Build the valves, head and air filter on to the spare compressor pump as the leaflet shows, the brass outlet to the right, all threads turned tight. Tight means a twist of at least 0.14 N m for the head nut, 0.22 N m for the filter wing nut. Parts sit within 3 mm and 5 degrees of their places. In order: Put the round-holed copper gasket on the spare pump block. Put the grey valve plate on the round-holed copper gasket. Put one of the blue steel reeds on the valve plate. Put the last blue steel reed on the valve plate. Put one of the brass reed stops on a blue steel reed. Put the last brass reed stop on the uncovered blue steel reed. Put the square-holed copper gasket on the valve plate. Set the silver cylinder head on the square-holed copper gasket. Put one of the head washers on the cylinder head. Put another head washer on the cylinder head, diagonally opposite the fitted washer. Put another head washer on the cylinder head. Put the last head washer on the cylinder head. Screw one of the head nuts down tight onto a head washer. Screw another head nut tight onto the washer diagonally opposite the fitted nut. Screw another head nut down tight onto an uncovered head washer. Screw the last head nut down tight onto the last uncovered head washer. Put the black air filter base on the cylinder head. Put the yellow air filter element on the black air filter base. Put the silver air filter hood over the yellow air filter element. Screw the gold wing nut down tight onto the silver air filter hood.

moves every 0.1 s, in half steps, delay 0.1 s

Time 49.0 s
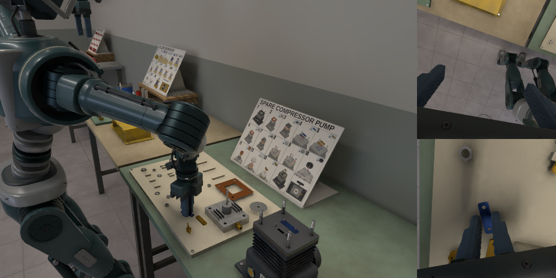C524 R482651448500600499554501584016e486553386 L371526580499600501559501420110e305488548

R484502478
R486502479
R487502477
R485502476e492492485
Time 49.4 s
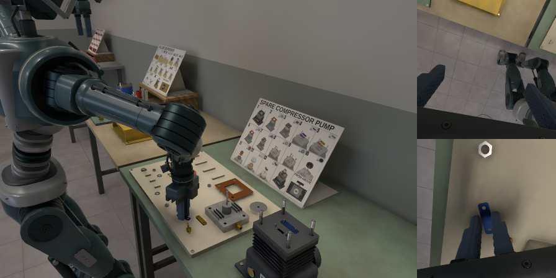C524 R479651444500600499554501584016e484553383 L371526580499600501559501420110e305488548

R485502476
R486502479
R484502478
R485502476
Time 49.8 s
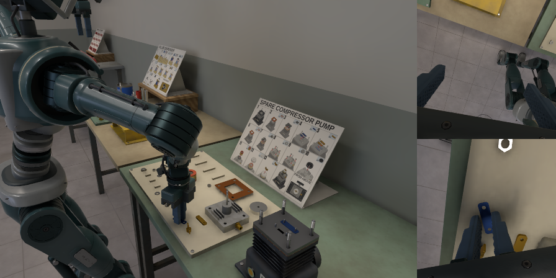C524 R477651440500600499554501584016e482552379 L371526580499600501559501420110e305488548

R484502478
R487502482
R491502484503500499500
R494502490503486499500
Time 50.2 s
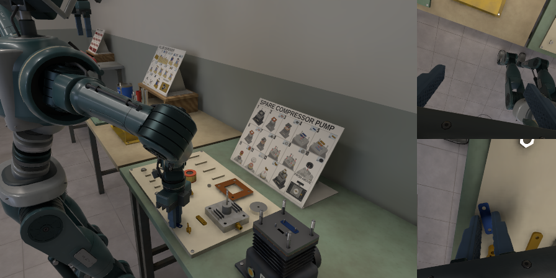C524 R474651436500600499554501584016e479551375 L371526580499600501559501420110e305488548

R498502495500462500500
R500502500500456500500
hold
R501502498500492500500
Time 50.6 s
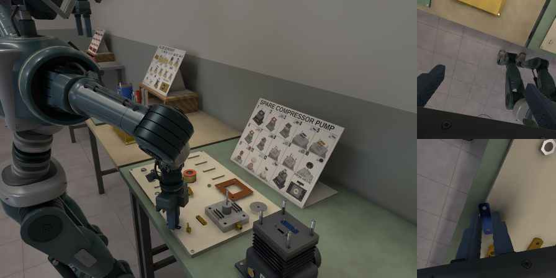C524 R473651434501600500537500593016e478551374 L371526580499600501559501420110e305488548

hold
hold
hold
R500502500499476502500
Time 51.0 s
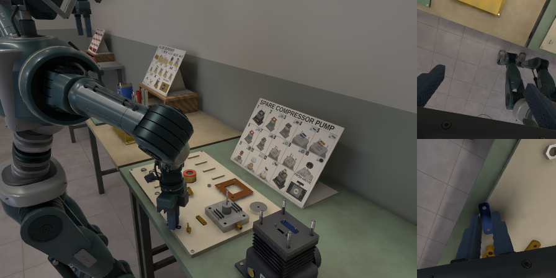C524 R473651434501600500533499594016e478551374 L371526580499600501559501420110e305488548

R500502500499450502500
R500502500500438500500
R500502500502436501500
R500502500502436501500
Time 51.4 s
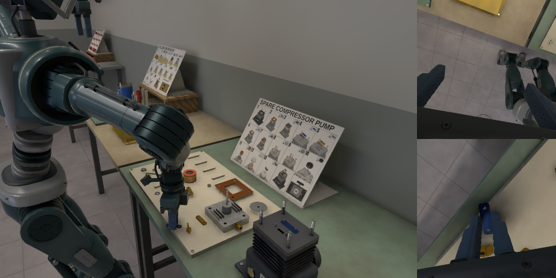C524 R473651434501600500506500600016e478551374 L371526580499600501559501420110e305488548

R501502498500436500500e496506498
R501502498500436500500
R501502498499440502500
R500502500499462502500
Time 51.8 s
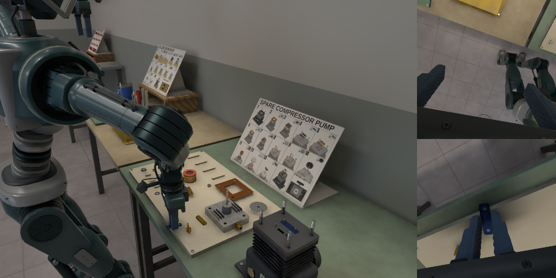C524 R473651434500600500462500592016e478551373 L371526580499600501559501420110e305488548

R500502500
R500502500500498500500
hold
R500502500500500500507
hold
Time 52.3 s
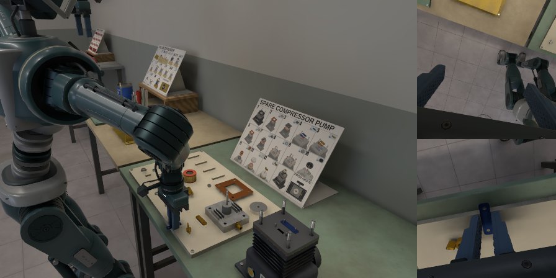C524 R473651434500600500446500584016e478551374 L371526580499600501559501420110e305488548

hold
hold
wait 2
R498500499
R493486496
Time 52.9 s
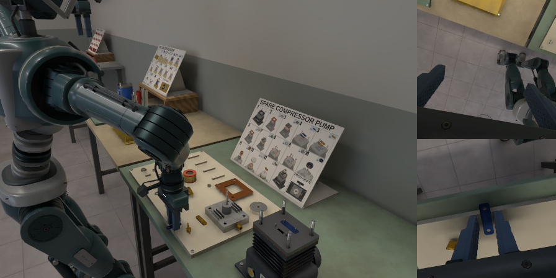C524 R473651434500600500446500584022e478551373 L371526580499600501559501420110e305488548

R486474493500502500500
R479474489500504500500
R477484488500504500500
R485494490
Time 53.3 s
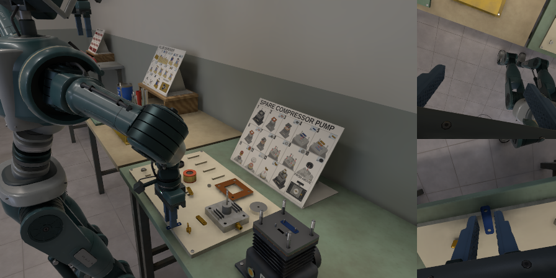C524 R470647433500600500448500585023e475550370 L371526580499600501559501420110e305488548

hold
hold
hold
R497514501500504500500
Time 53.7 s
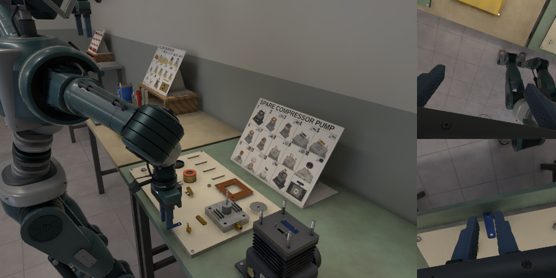C524 R469647431500600500448500586023e474549369 L371526580499600501559501420110e305488548

R496526500500508500500
R496526500500508500500
R498520499
hold
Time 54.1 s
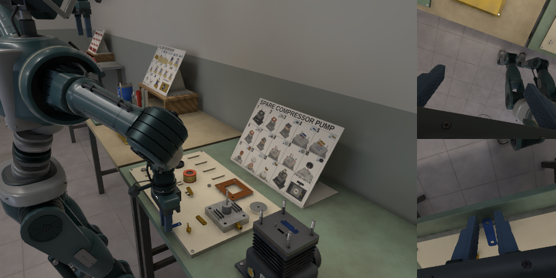C524 R468651432500600500452500588023e475551371 L371526580499600501559501420110e305488548

hold
hold
R500500500500500500497
hold
R500500500500500500497
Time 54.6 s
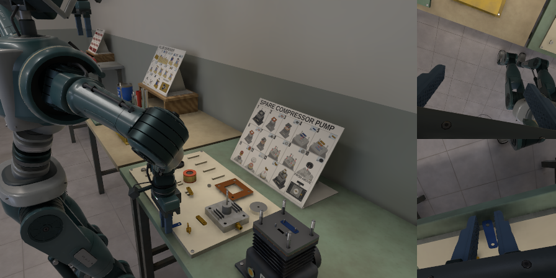C524 R468652431500600500452500588020e476551371 L371526580499600501559501420110e305488548

hold
R500500500500500500497
hold
R500500500500500500497
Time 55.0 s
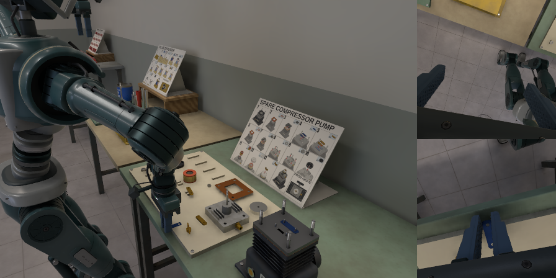C524 R468652431500600500452500588014e476551371 L371526580499600501559501420110e305488548

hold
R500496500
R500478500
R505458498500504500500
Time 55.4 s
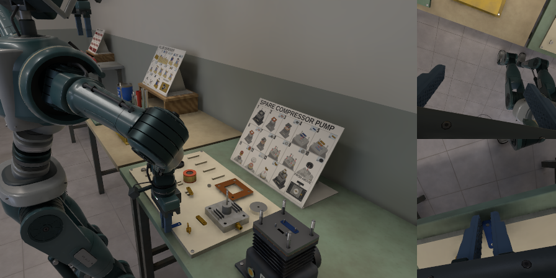C524 R468652431500600500452500588014e476551371 L371526580499600501559501420110e305488548

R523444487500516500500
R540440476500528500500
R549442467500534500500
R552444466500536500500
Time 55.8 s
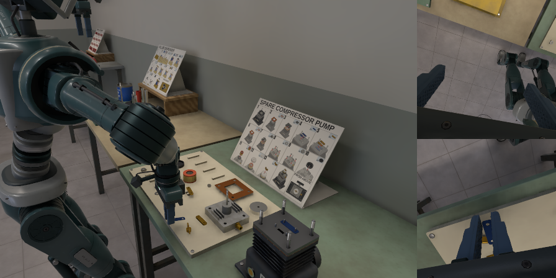C524 R471643429500600500459500591014e469547364 L371526580499600501559501420110e305488548

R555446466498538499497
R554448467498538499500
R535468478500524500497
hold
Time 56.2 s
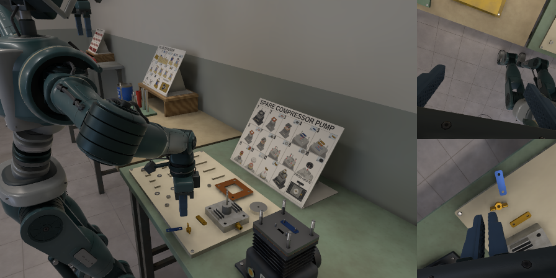C524 R483629422501600500488500599007e460543356 L371526580499600501559501420110e305488548

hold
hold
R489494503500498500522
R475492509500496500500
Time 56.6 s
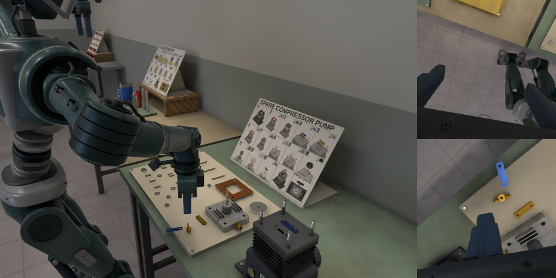C524 R485628420500600500491500600000e459543356 L371526580499600501559501420110e305488548

R455514517500492500500
R439542525500490500500
R432554525499488502500
R435552524499488502500
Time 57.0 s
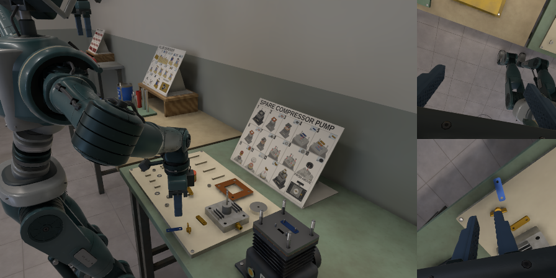C524 R478630423500600500487500599022e461543357 L371526580499600501559501420110e305488548

R449540518500490500500
R467526512
R484512505500498500500
hold
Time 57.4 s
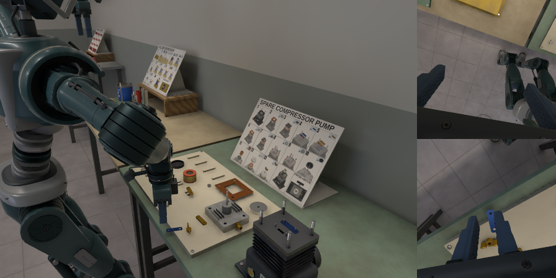C524 R466639427500600500480500598022e468547362 L371526580499600501559501420110e305488548

hold
hold
R510518503
R517536507
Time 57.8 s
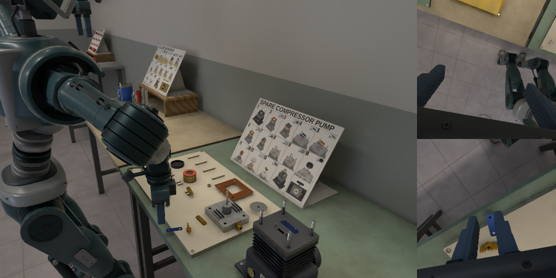C524 R465641428500600500480500598022e468547363 L371526580499600501559501420110e305488548

R513546505
R508544502
R504534500
R503522499
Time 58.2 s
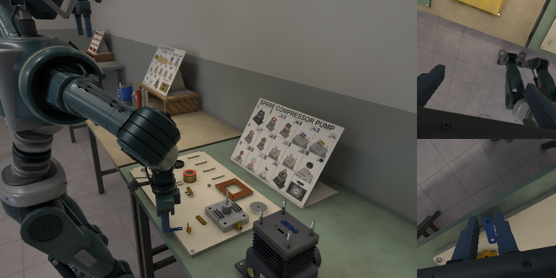C524 R468649429500600500479500598022e472550367 L371526580499600501559501420110e305488548

R500510500
hold
hold
R500500500500500500497
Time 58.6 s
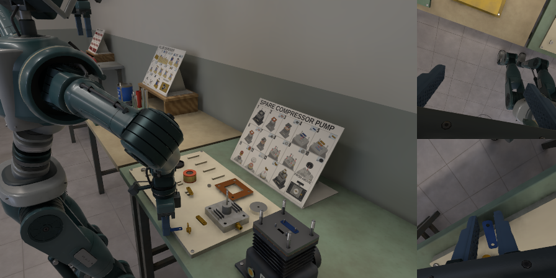C524 R468652429500600500480500598022e474551369 L371526580499600501559501420110e305488548

hold
R500500500500500500497
hold
R500500500500500500497
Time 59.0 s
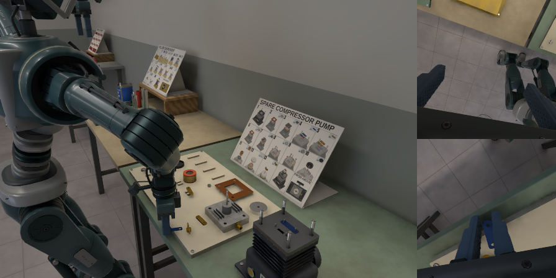C524 R468652429500600500480500598016e474551369 L371526580499600501559501420110e305488548

hold
R500500500500500500497
hold
R500496500
R501478498
R506456497500504500500
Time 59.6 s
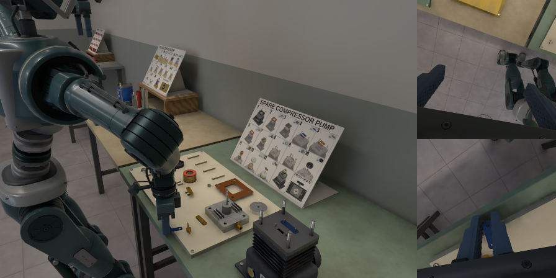C524 R468652429500600500480500598014e473551368 L371526580499600501559501420110e305488548

R527440487500514500500
R550434474500526500500
R560432464500534500500
R564432461500538500500
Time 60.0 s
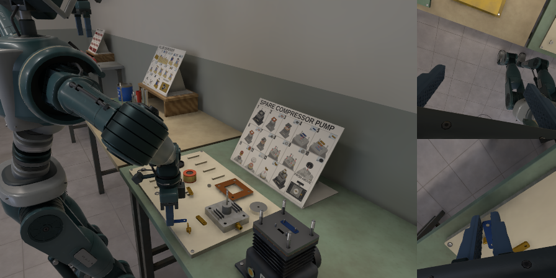C524 R473640426500600500489500599014e467546361 L371526580499600501559501420110e305488548

R566434460500538500500
R569434460500540500500e458494473
R570432458500540500500e465500477
R570432458498538499500e475502487
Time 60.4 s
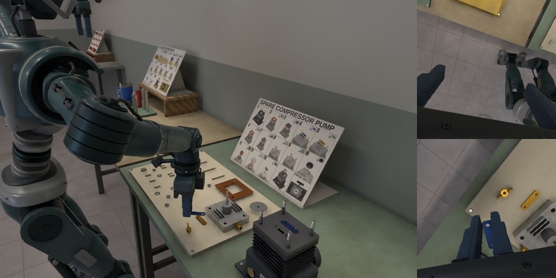C524 R487626417500600501517499599014e456542354 L371526580499600501559501420110e305488548

R570432458498538499500e484500492
R570432458500540500500e493502496
R569432460500540500500e499504502
R570434458498538499500
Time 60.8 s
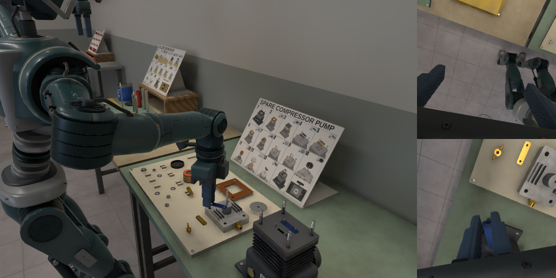C524 R499613410500600500540500591014e452542352 L371526580499600501559501420110e305488548

R573442457498538499500
R576452454500538500500
R583468451500540500500
R585484450498538499500
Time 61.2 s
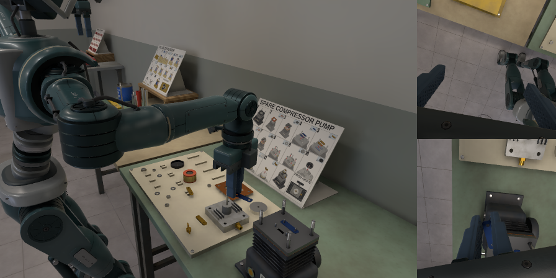C524 R516599400500600501567499574014e456543353 L371526580499600501559501420110e305488548

R584502449498536499500
R574518453499532497500
R548538469499520497500
R519552485498508499500
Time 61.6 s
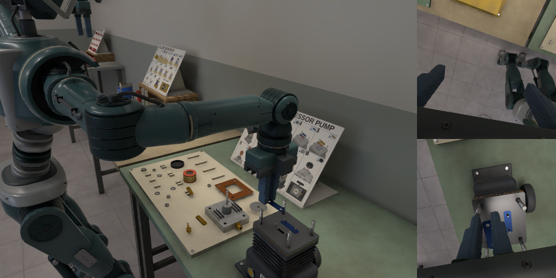C524 R533598390500600501584499554014e463542359 L371526580499600501559501420110e305488548

R504552497498502499500
R500542500
R500524500
hold
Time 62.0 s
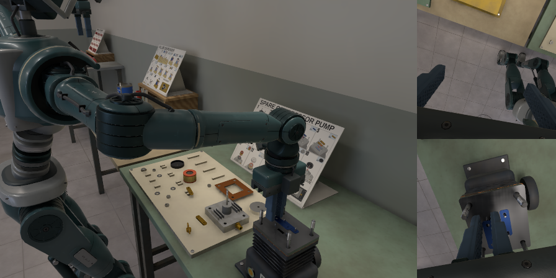C524 R536608388501600501586499551014e465543360 L371526580499600501559501420110e305488548

hold
hold
R499506502502500501500
R499512502504498502500
R499516502
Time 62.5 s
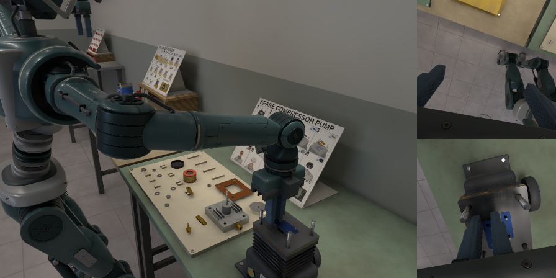C524 R536609388501600501586499551014e465543360 L371526580499600501559501420110e305488548

R500514500
R500510500
hold
R500500500
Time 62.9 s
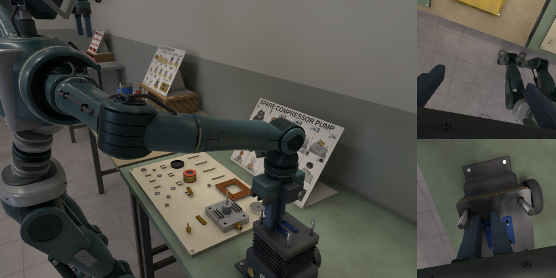C524 R536612388500600502585499552014e466543361 L371526580499600501559501420110e305488548

hold
R500500500500500500505
hold
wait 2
R500496500
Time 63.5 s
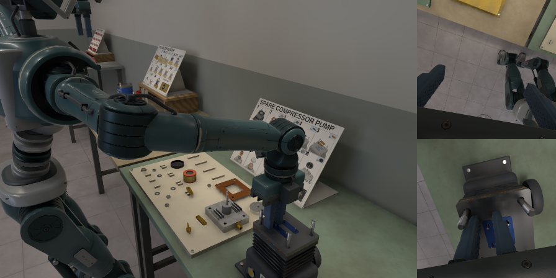C524 R536612388500600502585499552019e466543361 L371526580499600501559501420110e305488548

R500480500
R499458502
R493432510500496500500
R485418519500488500500
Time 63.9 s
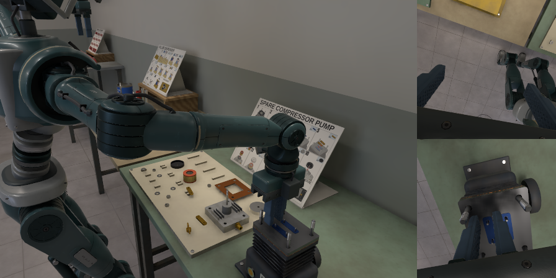C524 R536608388500600502586499552019e465543360 L371526580499600501559501420110e305488548

R471434537502478501500
R457460552501468503500
R448486559501464503500
R449500561501462503500
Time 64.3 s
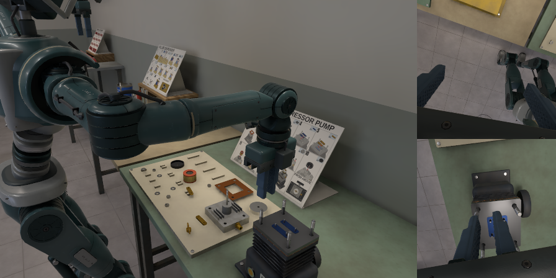C524 R531595394500600503579499561019e463542358 L371526580499600501559501420110e305488548

R450510560501464503500
R450514560504464502500
R451520558504462502500
R451524558504462502500
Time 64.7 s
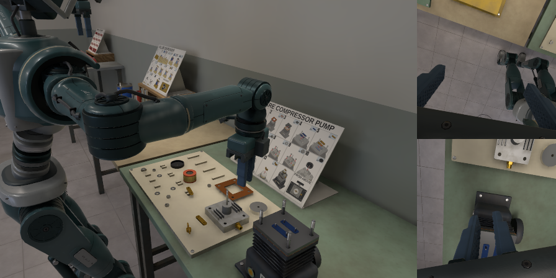C524 R519596408498600503558499582019e462542358 L371526580499600501559501420110e305488548

R451528558501462503500
R452530556502464501500
R453530554504464502500
R457530552504464502500
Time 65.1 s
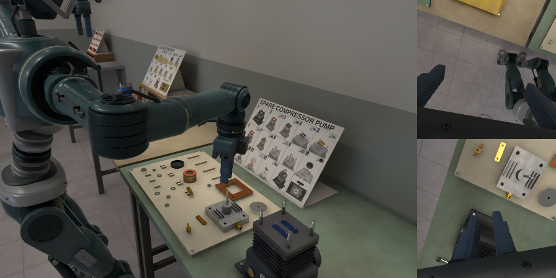C524 R510601418496600503537499593019e464542359 L371526580499600501559501420110e305488548

R461534547504464502500
R463540544504464502500
R466544539504464502500
R470546536504462502500
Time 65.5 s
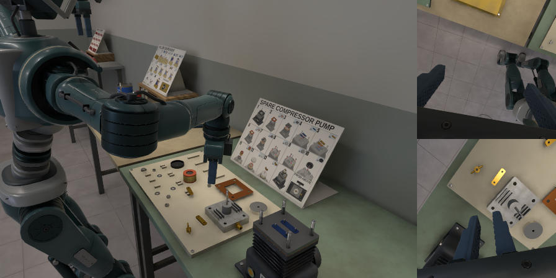C524 R502607428495600503511497599019e467543362 L371526580499600501559501420110e305488548

R475550530503462499500
R478556525504464500500e521504520 Le500500500
R483560520504464500500
R489562517504464500500
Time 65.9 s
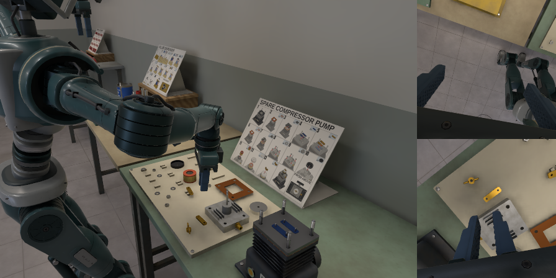C524 R495619436493600504481495598019e472545366 L371526580499600501559501420110e305488548

R488568510504464502500
R494566506504466500500
R496556503503472499500
R500542500503480499500
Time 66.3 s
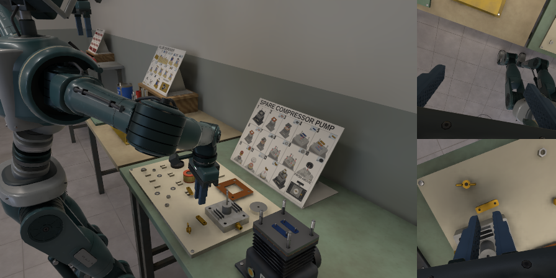C524 R493633439491600504457492590019e476547371 L371526580499600501559501420110e305488548

R500522500502488501500
hold
R500500500
hold
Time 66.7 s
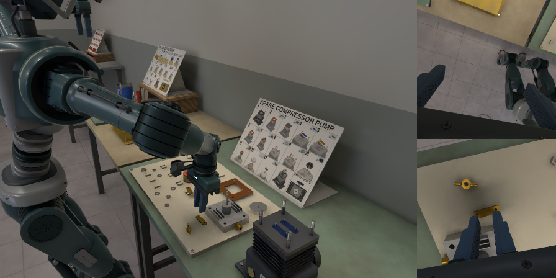C524 R492639439491599504448491585019e477549373 L371526580499600501559501420110e305488548

R500502500498500499537
R501510503497500496500
R503518504498498492500
R504522505497496489500
R504522505496496491500
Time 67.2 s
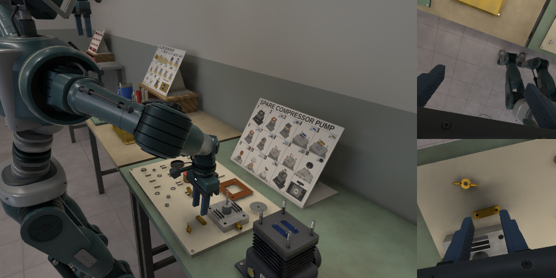C524 R493640439492600503447493585037e478550374 L371526580499600501559501420110e305488548

R504524505497496494500
R504528505497496494500
R502532501498498495500
R500532500
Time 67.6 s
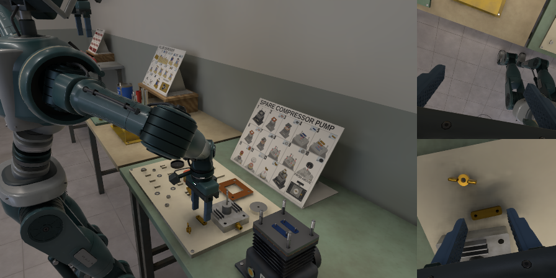C524 R494646440499600500444499583056e480552377 L371526580499600501559501420110e305488548

R501524498
R502516501
R500508500
R500504500
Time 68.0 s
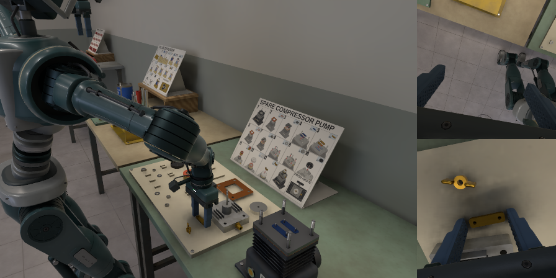C524 R494651440500600500444500583056e481554379 L371526580499600501559501420110e305488548

hold
hold
R500504500500500500497
hold
R500504500500500500497
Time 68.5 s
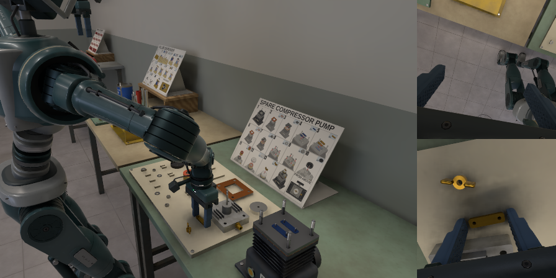C524 R494651440500600500444500583053e481554379 L371526580499600501559501420110e305488548

hold
R500504500499500502497
hold
R500504500500500500497
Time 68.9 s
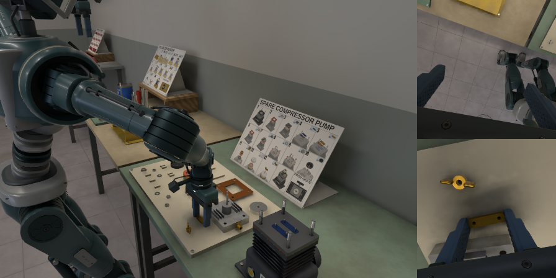C524 R494651440500600500444500583048e481554379 L371526580500600501559501420110e305488548

hold
R500504500500500500497
hold
R500490500
R500470500
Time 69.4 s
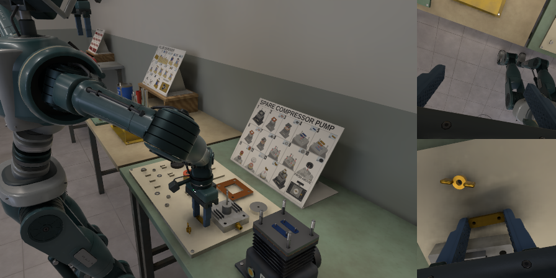C524 R494651440500600500444500583048e481554379 L371526580499600501559501420110e305488548

R500438500
R500408500
R502392501
R503386499
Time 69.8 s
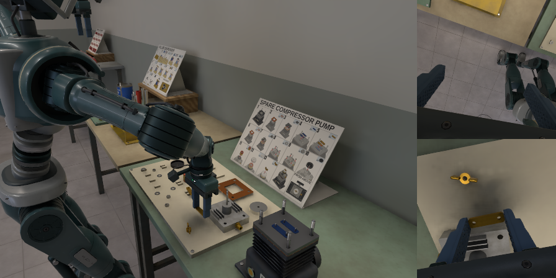C524 R494643440500600500444500583047e478550374 L371526580499600501559501420110e305488548

R510388490
R525392475
R539402460499502502500
R552418444
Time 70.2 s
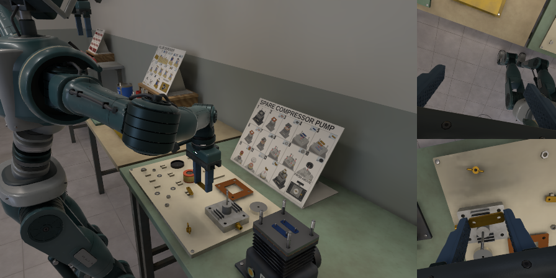C524 R495619439501600500444500583047e473545367 L371526580499600501559501420110e305488548

R563434432500502500500
R572448425500502500500
R575458422500502500500
R577468419500502500500
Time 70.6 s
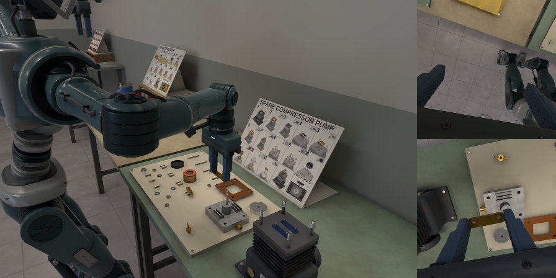C524 R509602424500600500446500584047e467542361 L371526580499600501559501420110e305488548

R579478415500504500500
R579486415
R579492415498502499500
R579498415499502497500
